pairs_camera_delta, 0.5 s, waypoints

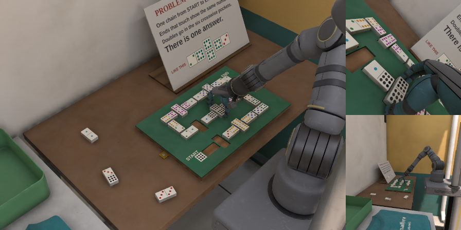R 149 -19 1423, 0 71 70, -70 -50 51, 53, tips 12 6 105, 18 72 105, 3 72 105. Base. Camera 1017, 0 -71 -70

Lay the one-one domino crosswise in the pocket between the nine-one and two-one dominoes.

position x=-19 y=-20 z=-25 rotation rx=-0.2 ry=+0.1 rz=-0.1 grip=+19 thumb thumb_x=+0 thumb_y=-9 thumb_z=+0 index index_x=+0 index_y=+10 index_z=+0 middle middle_x=+0 middle_y=+10 middle_z=+0 | base forward=-1 left=+0 turn_left=+0.0
